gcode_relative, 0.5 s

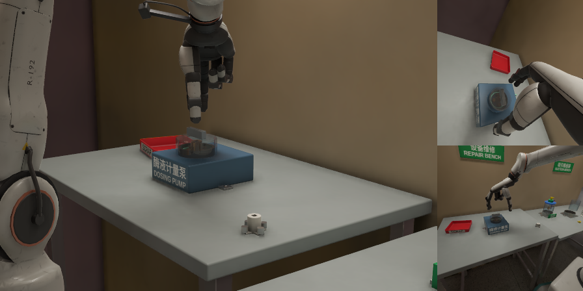R 613 217 166, -1 -1 -100, 70 71 -2, 125, tips 21 -7 177, 34 139 178, 9 140 177, -14 57 94, -30 56 85. Camera -326 -796 408, 69 69 -23, 71 -70 0

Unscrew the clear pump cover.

G91 G1 X10.5 Y16.3 Z-33.4 A-0.1 B0.0 C11.8 S124.8
